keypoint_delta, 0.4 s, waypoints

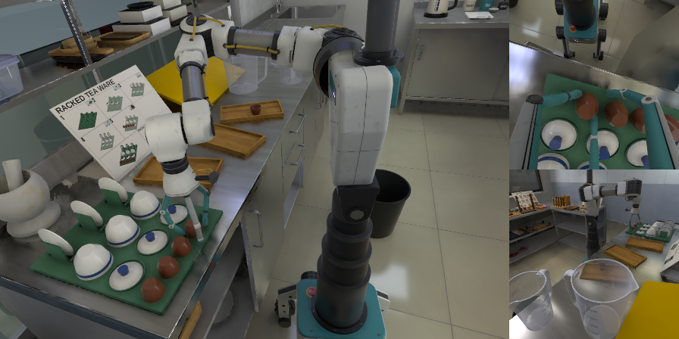R -208 597 558, 2 100 -5, -55 -2 -84, 56, tips 0 -35 200, 30 17 200, -30 18 200. Base. Camera 1475, -5 59 81, 100 9 0

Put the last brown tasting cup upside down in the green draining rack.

R500458507502500505496500495t500497500i503502500m497501500 B500500501
